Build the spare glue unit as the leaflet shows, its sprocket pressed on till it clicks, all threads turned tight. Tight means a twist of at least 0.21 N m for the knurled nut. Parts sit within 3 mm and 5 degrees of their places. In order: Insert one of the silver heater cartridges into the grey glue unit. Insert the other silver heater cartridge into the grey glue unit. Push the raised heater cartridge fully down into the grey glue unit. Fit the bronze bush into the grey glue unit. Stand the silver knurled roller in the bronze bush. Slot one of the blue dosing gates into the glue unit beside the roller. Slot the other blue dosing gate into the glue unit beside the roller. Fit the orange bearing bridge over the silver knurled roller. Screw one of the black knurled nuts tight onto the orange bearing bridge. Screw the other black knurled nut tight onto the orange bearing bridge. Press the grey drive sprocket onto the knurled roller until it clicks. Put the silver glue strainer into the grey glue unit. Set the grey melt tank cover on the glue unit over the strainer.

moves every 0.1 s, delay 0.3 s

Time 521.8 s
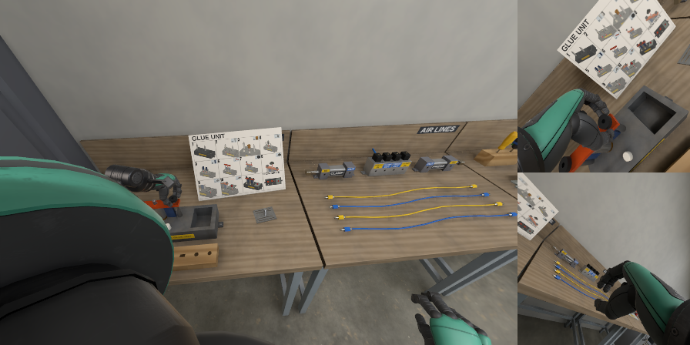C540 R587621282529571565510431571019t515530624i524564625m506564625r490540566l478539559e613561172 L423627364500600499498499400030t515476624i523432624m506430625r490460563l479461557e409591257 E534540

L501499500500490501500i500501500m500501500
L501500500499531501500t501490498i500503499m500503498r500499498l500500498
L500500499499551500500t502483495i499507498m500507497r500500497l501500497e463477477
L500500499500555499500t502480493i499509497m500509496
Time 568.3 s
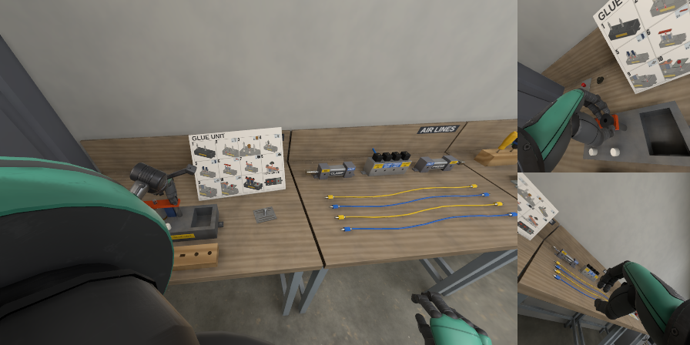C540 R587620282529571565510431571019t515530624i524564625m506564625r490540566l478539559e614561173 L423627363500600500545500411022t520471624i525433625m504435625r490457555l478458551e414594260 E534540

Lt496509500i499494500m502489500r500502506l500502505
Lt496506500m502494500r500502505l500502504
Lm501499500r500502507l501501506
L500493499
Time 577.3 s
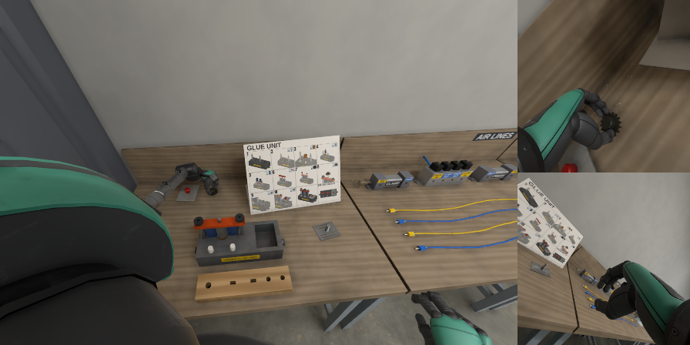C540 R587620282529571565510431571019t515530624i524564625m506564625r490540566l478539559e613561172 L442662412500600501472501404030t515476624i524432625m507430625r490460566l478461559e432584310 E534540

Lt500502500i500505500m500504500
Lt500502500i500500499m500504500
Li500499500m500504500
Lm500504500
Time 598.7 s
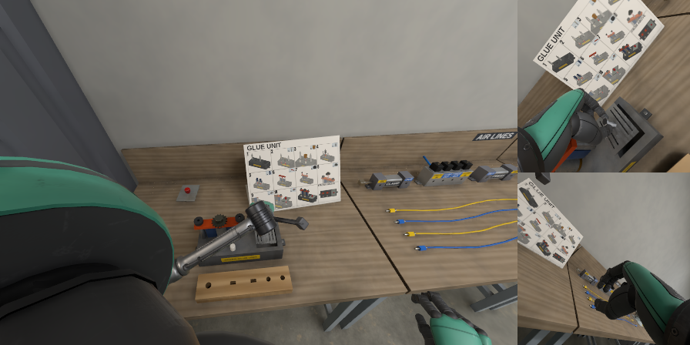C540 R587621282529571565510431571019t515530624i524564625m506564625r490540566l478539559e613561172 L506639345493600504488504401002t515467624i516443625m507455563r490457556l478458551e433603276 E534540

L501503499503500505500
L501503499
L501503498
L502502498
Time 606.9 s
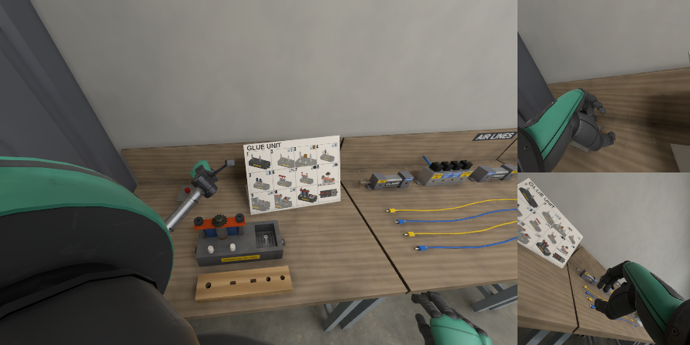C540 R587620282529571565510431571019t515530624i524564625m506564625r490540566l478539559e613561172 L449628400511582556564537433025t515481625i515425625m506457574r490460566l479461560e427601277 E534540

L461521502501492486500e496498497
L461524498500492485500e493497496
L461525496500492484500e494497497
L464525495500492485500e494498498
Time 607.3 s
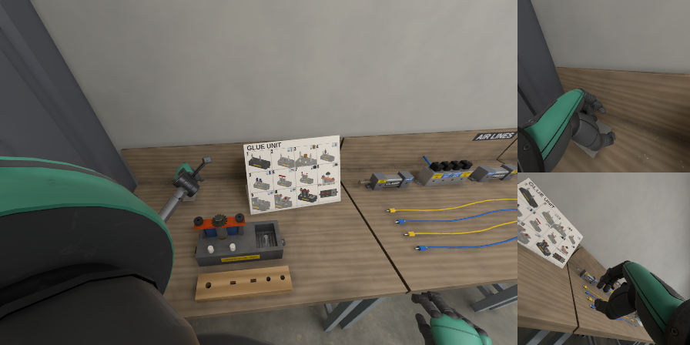C540 R587620282529571565510431571019t515530624i524564625m506564625r490540566l478539559e613561172 L429636403518578559579524444025t515481625i515425625m506457574r490460566l479461560e426601276 E534540

L469522496500493487500
L477517497500495490500
L485511498500497493500
L492505499
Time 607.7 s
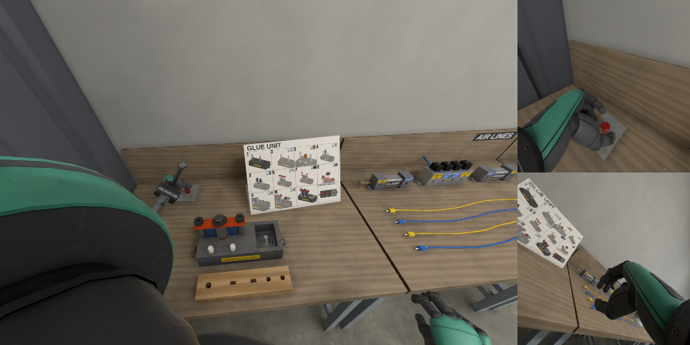C540 R587621282529571565510431571019t515530624i524564625m506564625r490540566l478539559e614561172 L416645401528573562588507452025t515481625i515425625m506457574r490460566l479461560e424599276 E534540

hold
hold
hold
hold
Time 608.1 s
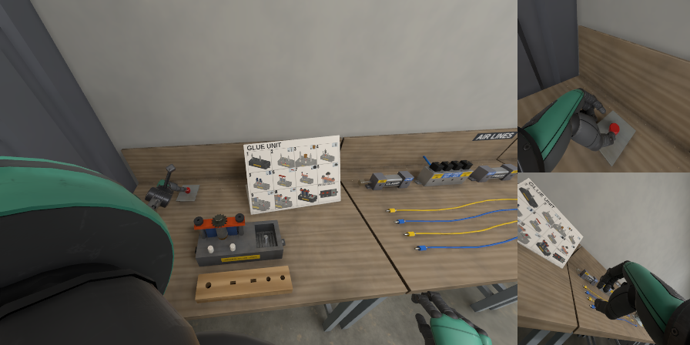C540 R587620282529571565510431571019t515530624i524564625m506564625r490540566l478539559e614561172 L410649401532571563590500456025t515481625i515425625m506457574r490460566l479461560e422599276 E534540

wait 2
L504508504500501500500
L507517508500503500500
L507519510
L506517509500502500500
L505515508
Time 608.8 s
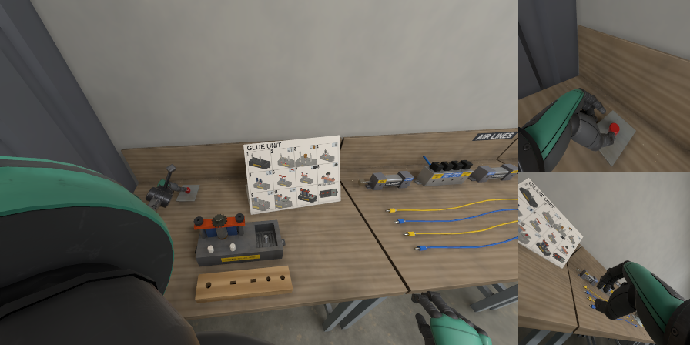C540 R587620282529571565510431571019t515530624i524564625m506564625r490540566l478539559e613561173 L411652402532571563589500455025t515481625i515425625m506457574r490460566l479461560e424599279 E534540

L504513507
L503507504
L501502501
hold
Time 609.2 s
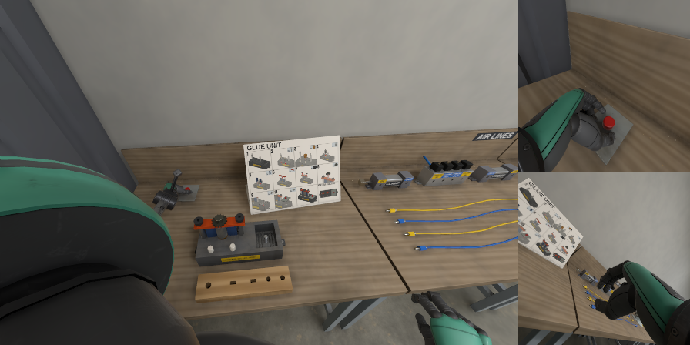C540 R587620282529571565510431571019t515530624i524564625m506564625r490540566l478539559e613561172 L413659406534571562588500452025t515481625i515425625m506457574r490460566l479461560e428599284 E534540

Lt500496500i500503500
Lt500494500i500505500
Lt500494500
Lt500495500i500505500
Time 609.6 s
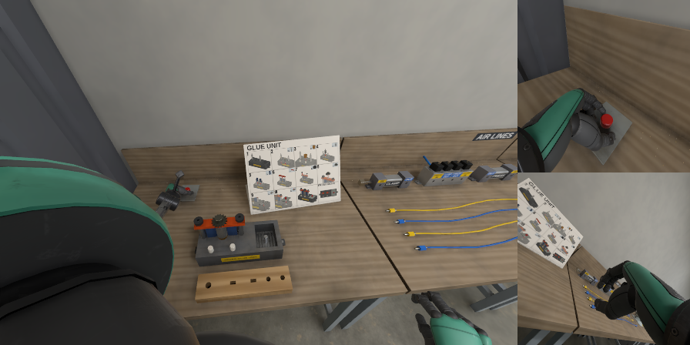C540 R587620282529571565510431571019t515530624i524564625m506564625r490540566l478539559e613561172 L414660406534571562588500452025t515481625i515425625m506457574r490460566l479461560e429599285 E534540

Lt500495500i500505500
Lt500495500i500505500
Lt500495500i500505500
Lt500495500i499500500
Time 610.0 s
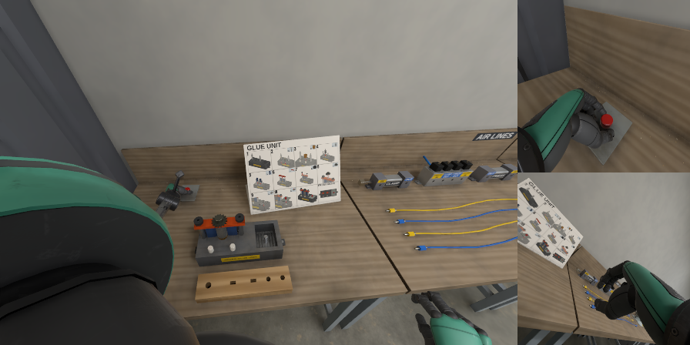C540 R587620282529571565510431571019t515530624i524564625m506564625r490540566l478539559e613561172 L414660406534571562588500452015t515474625i516431626m506457574r490460566l479461560e429599285 E534540

Lt500496499i500505499
Lt501489496i501512496m500500498r500500498l500499498
Lt502482494i503520494m500500497r500500497l501500497
Lt502481493i503521493m500500497
Lt502481494m500500497r500500497l501499497
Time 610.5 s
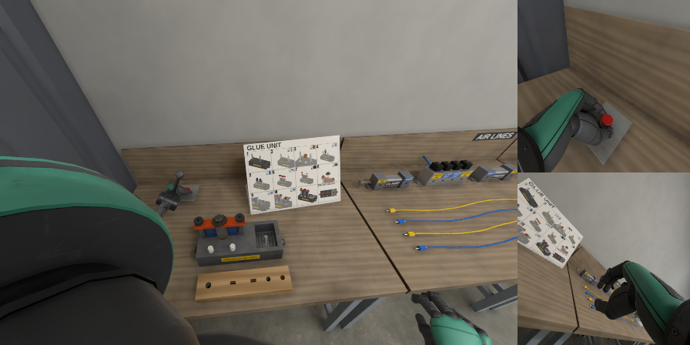C540 R587620282529571565510431571019t515530624i524564625m506564625r490540566l478539559e613561172 L414660406534571562588500452011t515471625i515433626m506457574r490460566l479461559e429599285 E534540

Lt502480494i503519494m500500497r500500497l501499497
Lm500500497
Lm500500497r500500497l500500498
hold
L500498501m500500497r500499497l500500498
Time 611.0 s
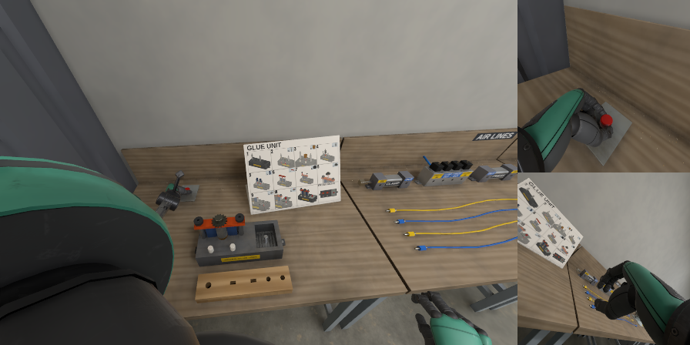C540 R587620282529571565510431571019t515530624i524564625m506564625r490540566l478539559e613561172 L414660406534571562588500452009t515470624i515435625m506457570r490460562l479460555e429599285 E534540

L500489500
L501477500m500500497l500499498
L503465497m500499498r499499499
L506456495e484496486
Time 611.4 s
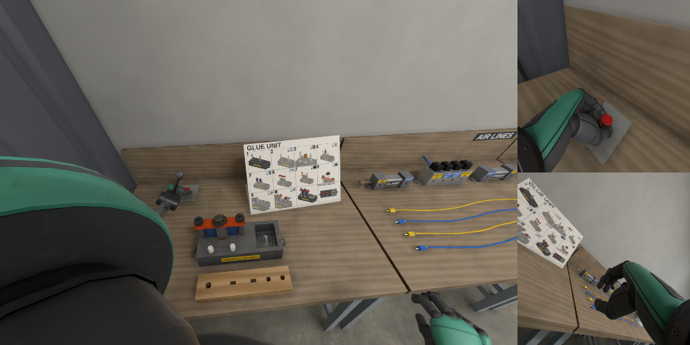C540 R587620282529571565510431571019t515530624i524564625m506564625r490540566l478539559e613561172 L414660406534571562588500453009t515470624i516435625m506456566r491460559l479460553e429599285 E534540

L509450493500499500500e484495486
L511448492m500499499r500499499l500499500e486495488
L512448492e488495491
L512448492e489495494
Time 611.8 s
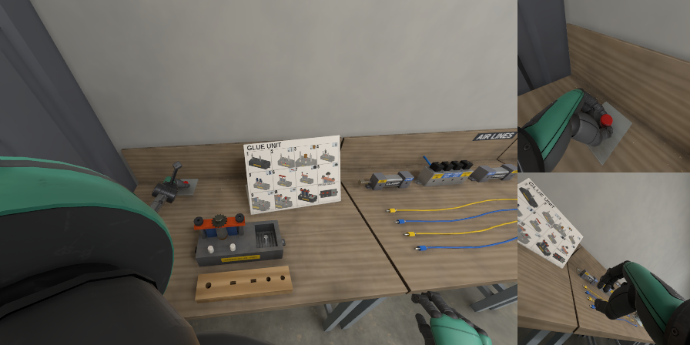C540 R587620282529571565510431571019t515530624i524564625m506564625r490540566l478539559e614561172 L415647405533571562588500453009t515470624i516435625m506456563r490459557l479459551e424598280 E534540

L511448492e491495497
L512449491500499500500e492495500
L514452490e494495502
L516456488e496496502
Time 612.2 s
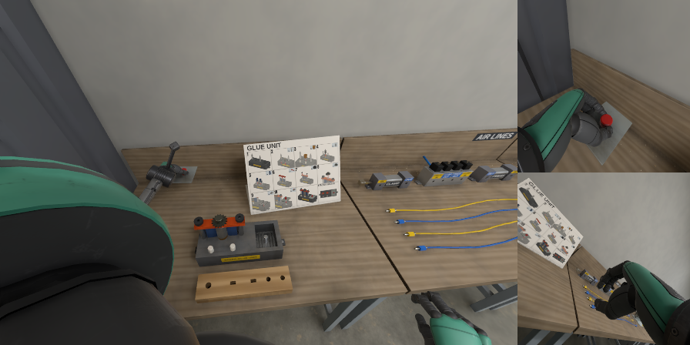C540 R587621282529571565510431571019t515530624i524564625m506564625r490540566l478539559e613561172 L420625402533571562589500454010t515470624i516435625m506455563r490458556l478458551e419596275 E534540

L520462485e498498501
L524469483e501501501
L529476480e503503499
L533482477500499499500e505504498
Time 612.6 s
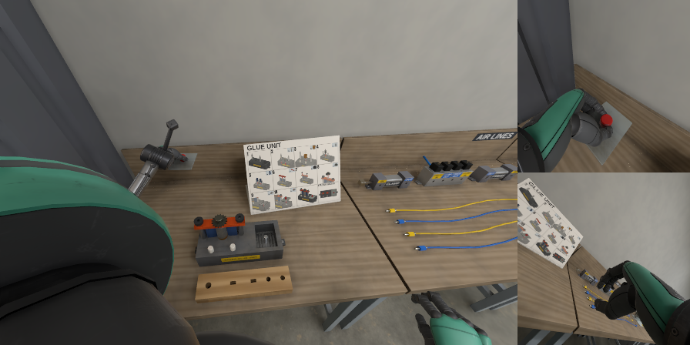C540 R587621282529571565510431571019t515530624i524564625m506564625r490540566l478539559e613561172 L427602397532571563589500455010t515470624i516435625m506455563r490458556l478458551e416594276 E534540

L536489474e507506496
L540494472e508507494
L542498470e509507494
L543499469e510507496
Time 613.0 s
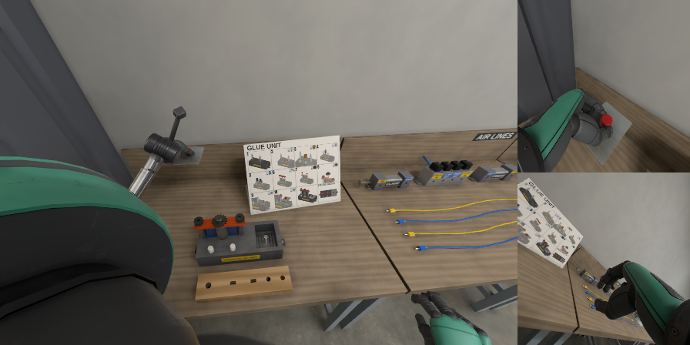C540 R587621282529571565510431571019t515530624i524564625m506564625r490540566l478539559e614561172 L440593388532571563589500455010t515470624i516435625m506455563r490458556l478458551e418596275 E534540

L543500469500499500500e512507499
L543499470e513507501
L544499470e515507504
L543501470500500499500e517508505
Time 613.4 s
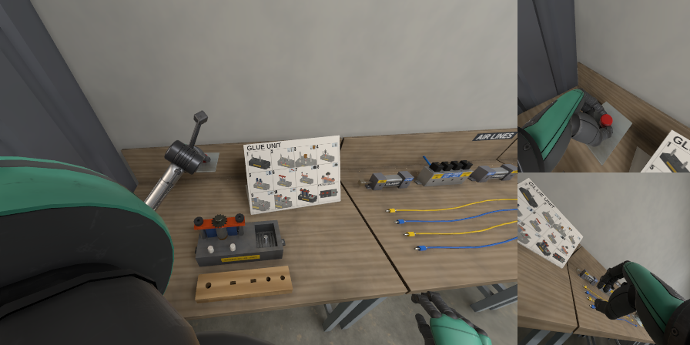C540 R587621282529571565510431571019t515530624i524564625m506564625r490540566l478539559e613561172 L459592375531571563590500456010t515470624i516435625m506455563r490458556l478458551e422599273 E534540

L541504471e518508504
L539508473e518508502
L536514475500500500500e517507499
L532521478e520509487
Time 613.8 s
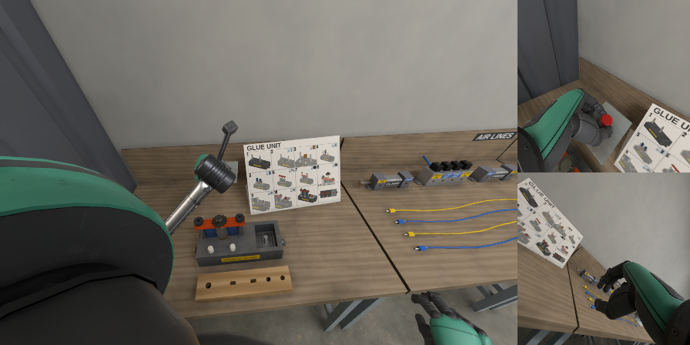C540 R587621282529571565510431571019t515530624i524564625m506564625r490540566l478539559e613561172 L475592364531571563590500456010t515470624i516435625m506455563r490458556l478458551e427601274 E534540

L528527481e520510477
L524532483500500499500e513506478
L521539485500499499500e505503483
L518544487e502501486
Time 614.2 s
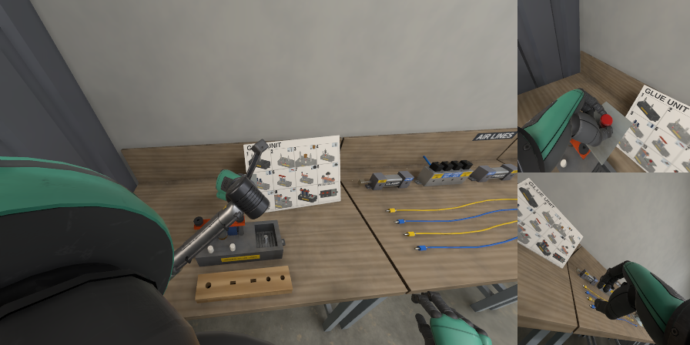C540 R587620282529571565510431571019t515530624i524564625m506564625r490540566l478539559e613561172 L492600353530571564590500457010t515470624i516435625m506455563r490458556l478458551e437606270 E534540

L515546489e502501488
L514545490e504501490
L512540491e505501493
L509533493e505501495
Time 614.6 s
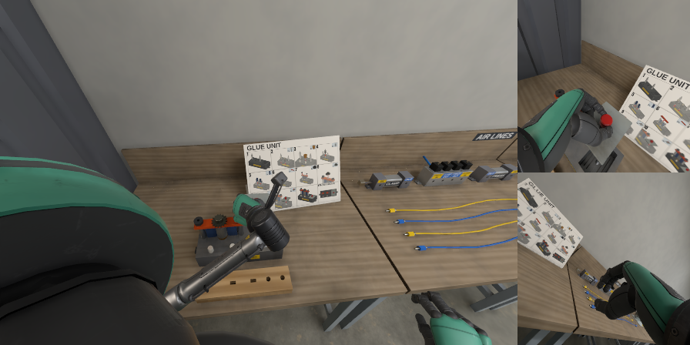C540 R587620282529571565510431571019t515530624i524564625m506564625r490540566l478539559e613561172 L501618347530571564591499458010t515470624i516435625m506455563r490458556l478458551e439607263 E534540

L505524495499500500500e504501497
L502518498t504481493r500499499e502500499
L501515499500500500500
L500513499
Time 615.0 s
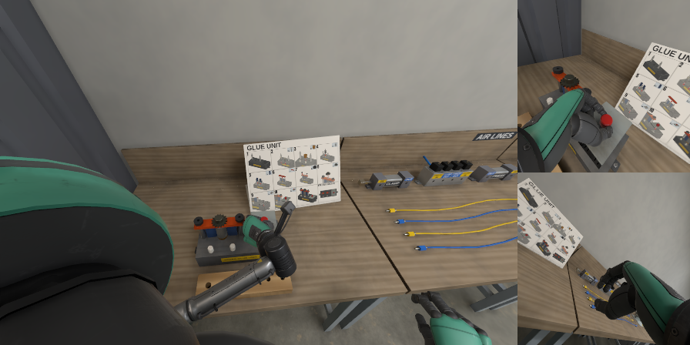C540 R587620282529571565510431571019t515530624i524564625m506564625r490540566l478539559e613561172 L506633344530571564591499458010t515470624i516435625m506455563r490458556l478458551e441607261 E534540

L500507499
hold
L500499500
hold
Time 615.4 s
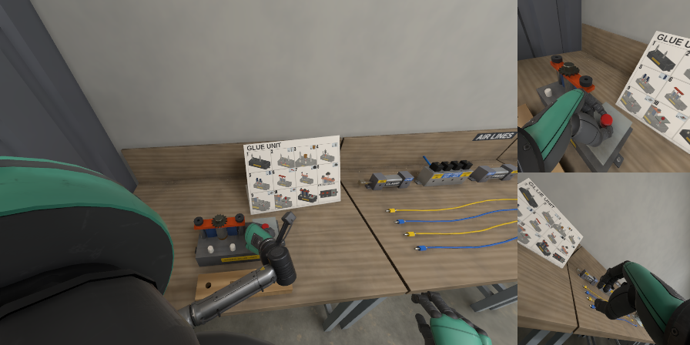C540 R587621282529571565510431571019t515530624i524564625m506564625r490540566l478539559e613561172 L506641343530571564591499458010t516469624i516435625m506455563r490457556l478458551e441608260 E534540

hold
hold
hold
L500499500500499501500t502482494i503520493
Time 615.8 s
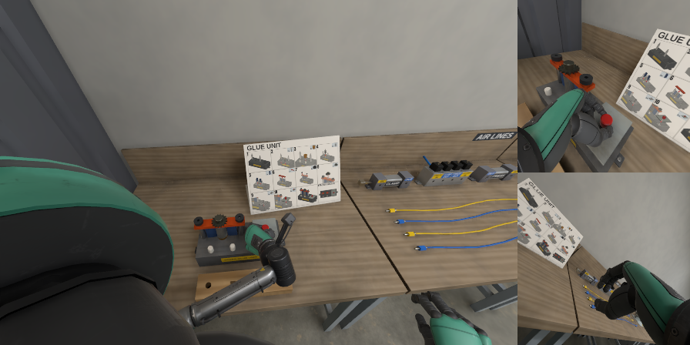C540 R587621282529571565510431571019t515530624i524564625m506564625r490540566l478539559e613561172 L506641343530571564591499458010t516469624i516435625m506455563r490457556l478458551e441608260 E534540

L501500500
L501501499499500501500
L501502499499500502500
hold
L501502500499499501500
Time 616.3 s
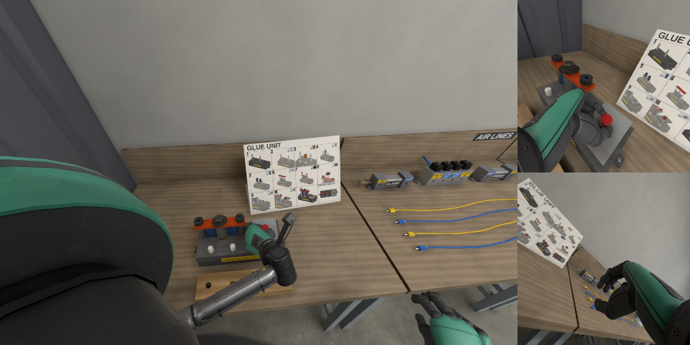C540 R587621282529571565510431571019t515530624i524564625m506564625r490540566l478539559e613561172 L507641343529571564591500459010t516470624i516435625m506455563r490457556l478458551e442608260 E534540

L500502500
L500502500
L500502499
L500502499
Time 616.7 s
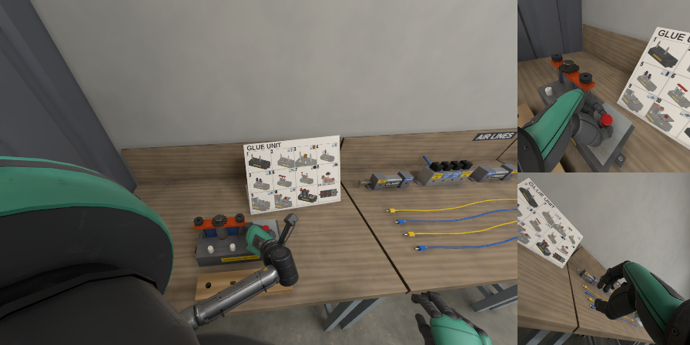C540 R587621282529571565510431571019t515530624i524564625m506564625r490540566l478539559e613561172 L507643343527573563591501459010t516470624i516435625m506455563r490457556l478458551e444608261 E534540

L500502500
L500502500
L500503500
L499504500
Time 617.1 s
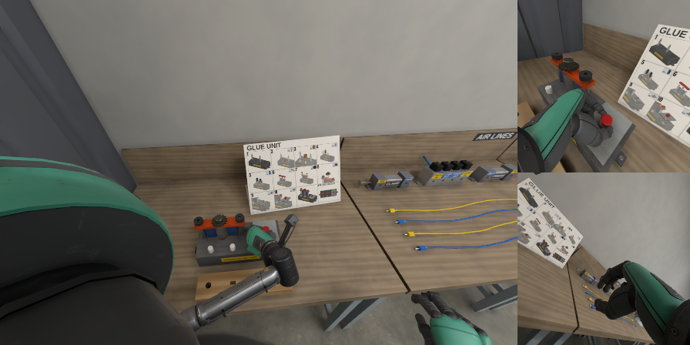C540 R587621282529571565510431571019t515530624i524564625m506564625r490540566l478539559e613561172 L507644343527573563591501460010t516470624i516435625m506455563r490457556l478458551e444608261 E534540

L499503500
hold
hold
L500500499t501486496i502515495
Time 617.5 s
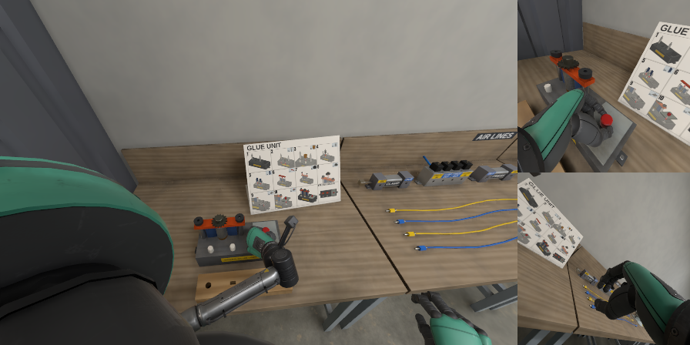C540 R587621282529571565510431571019t515530624i524564625m506564625r490540566l478539559e613561172 L507646343527573563591501460010t516470624i516435625m506455563r490457556l478458551e444608261 E534540

Lt500495499i500505499
Lt500501500i500499500
Lt500501500i500499500
L500500500t500502500i500498500
Lt500502500i500498500
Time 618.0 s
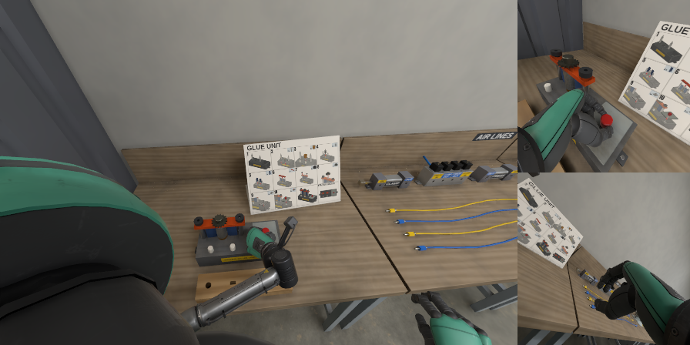C540 R587621282529571565510431571019t515530624i524564625m506564625r490540566l478539559e613561172 L507646343527573563591501460011t516471624i515434625m506455563r490457556l478458551e444608261 E534540

Lt500506500i500495500m500501502r500501501l500501501
Lt500507500i500495500m500501505r500501502l500500503
Lm500500506r500502506l500501504
Lm500500506r500501504l501503504
L500498499m500500506r500503504l501502505
L498490495m500501505r500502504
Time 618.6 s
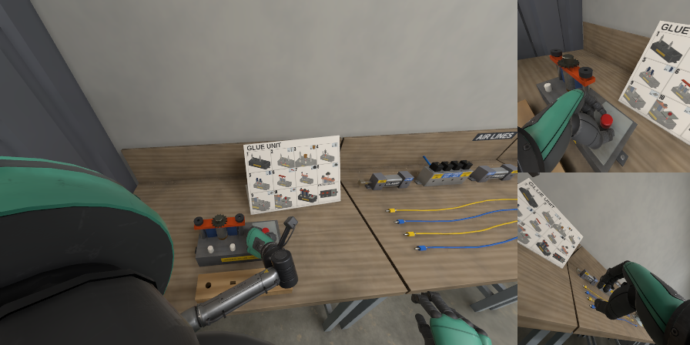C540 R587621282529571565510431571019t515530624i524564625m506564625r490540566l478539559e613561172 L507646343527573563591501460019t516476624i515429626m506456565r490458557l478459552e444608261 E534540

L495480491m500501504
L492468490m500500502l500500502e489497497
L491458493m500500501r500499501e489497500
L491452499r500499501e493499503
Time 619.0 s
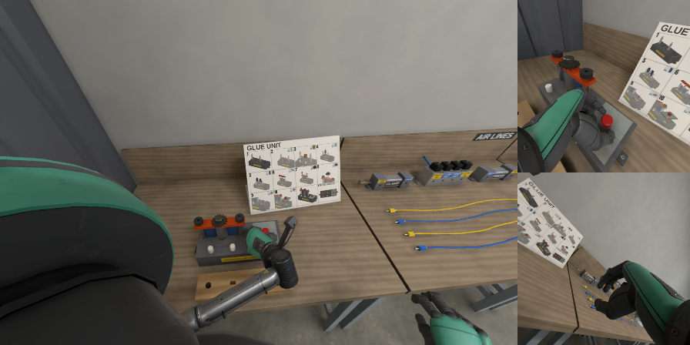C540 R587621282529571565510431571019t515530624i524564625m506564625r490540566l478539559e613561172 L507644342527573563591501460023t515479624i515427626m506456572r490461562l479461558e443608260 E534540

L490448506501500499500r500499501e498500507
L490447509r500499501e505502505
L490447509
L490448508
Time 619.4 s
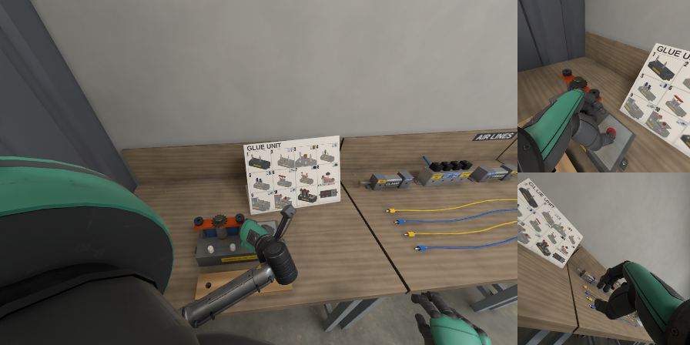C540 R587621283529571565510431571019t515530624i524564625m506564625r490540566l478539559e613561173 L503627339527573563591501459023t515479624i515427626m506456574r490460565l478461560e440607260 E534540

L489451510
L481466518501499502500e509501513
L473483526501498504500
L470498528499500500500
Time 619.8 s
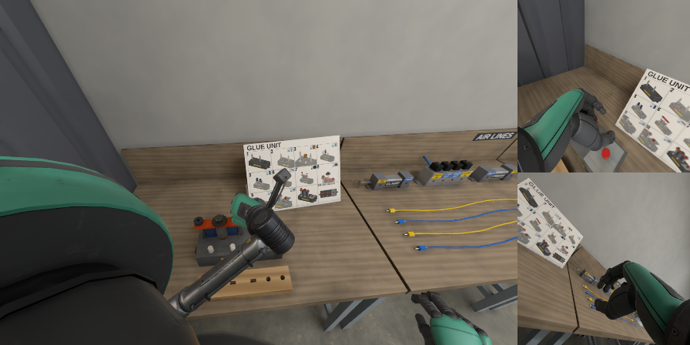C540 R587620282529571565510431571019t515530624i524564625m506564625r490540566l478539559e613561172 L498604343528572563591501459023t515479624i515427626m506456574r490460566l478461560e443608263 E534540

L471508526496502495500
L477510519495503494500
L485508512496503495500
L493505506e494498498
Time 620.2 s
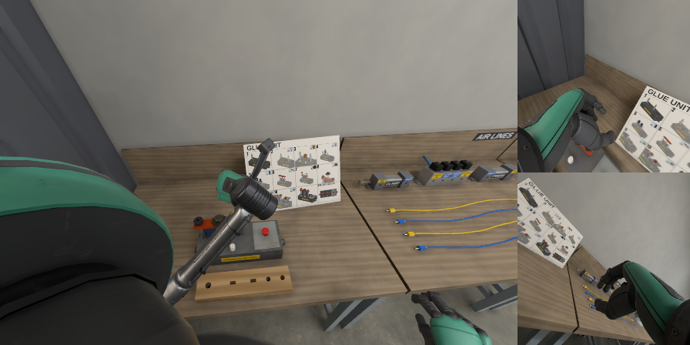C540 R587620282529571565510431571019t515530624i524564625m506564625r490540566l478539559e613561172 L486595354527573562591501459023t515479624i515427626m506456574r490459566l478461560e442608266 E534540

L498502502500500499500e496499501
Le499500501
hold
hold
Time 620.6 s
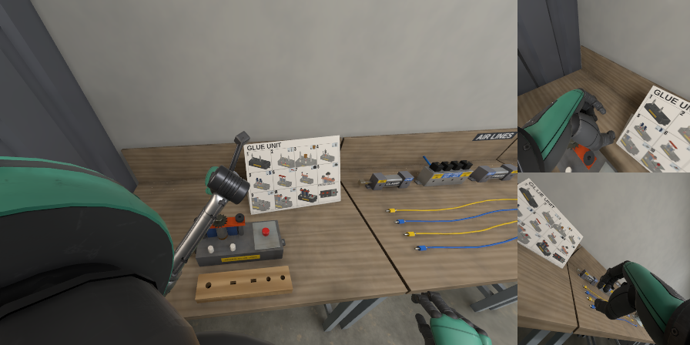C540 R587620282529571565510431571019t515530624i524564625m506564625r490540566l478539559e614561172 L481598358534574558590493456023t515479624i515427626m506456574r490459566l478461560e440607265 E534540

hold
hold
hold
hold
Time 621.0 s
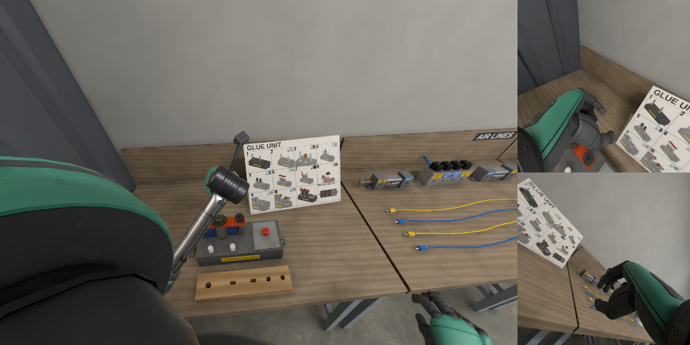C540 R587620282529571565510431571019t515530624i524564625m506564625r490540566l478539559e613561172 L481598358534574558590493456023t515479624i515427626m506456574r490459566l478461560e440607265 E534540

hold
hold
hold
hold
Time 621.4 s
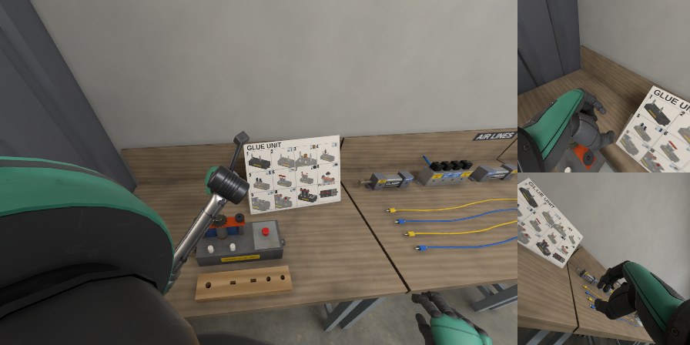C540 R587620282529571565510431571019t515530624i524564625m506564625r490540566l478539559e613561172 L481598358534574558590493456023t515479624i515427626m506456574r490459566l478461560e440607265 E534540

hold
hold
hold
hold
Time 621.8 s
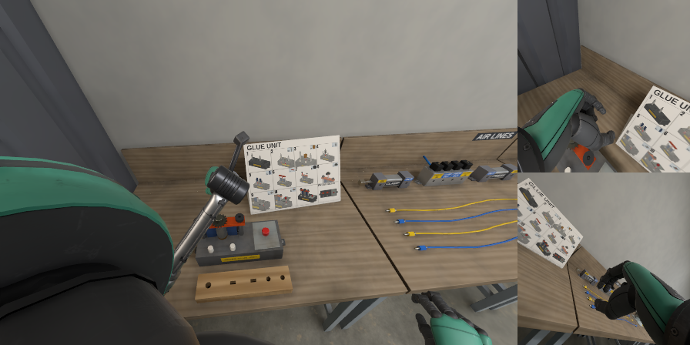C540 R587620282529571565510431571019t515530624i524564625m506564625r490540566l478539559e613561172 L481598358534574558590493456023t515479624i515427626m506456574r490459566l478461560e440607265 E534540

done
